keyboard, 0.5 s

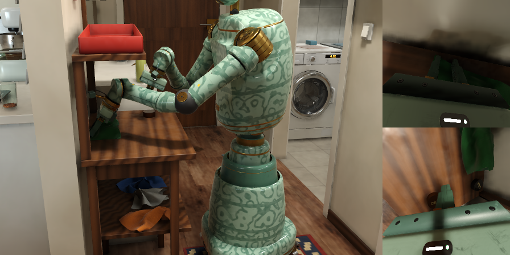R -208 447 1739, -43 90 -9, -88 -44 -16, 0. L -391 517 1509, -57 82 -10, -18 0 98, 28. Base. Camera 1324, 0 31 95, 100 0 0

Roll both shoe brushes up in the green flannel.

L> f3 s1
